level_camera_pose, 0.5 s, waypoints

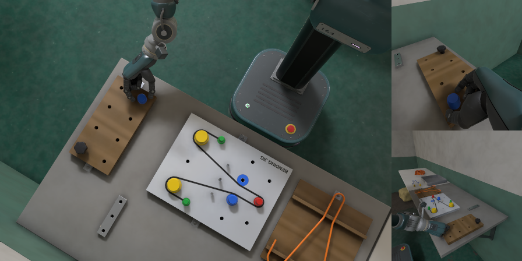R -169 1142 318, 11 73 -67, -99 0 -17, 24, tips 15 20 124, 15 74 125, 7 43 74, -10 40 66, -21 39 59. Base. Camera 1184, 0 98 18, 100 0 0
R458785329511573433401500483024t500500500i500500500m500500500r500500500l500500500 B500500500

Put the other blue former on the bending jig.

R458785329511573433401500483012t500506500i500491500l501500499
